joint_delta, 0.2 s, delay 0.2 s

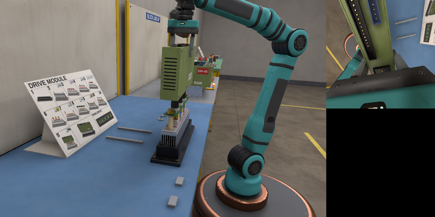R joints -29 -18 95 0 102 123, 396 187 380, 0 0 -100, 100 -7 0, 60. Camera 298 1130 433, 16 -95 -28, -98 -18 4

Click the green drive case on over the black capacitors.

R499498510499493503490
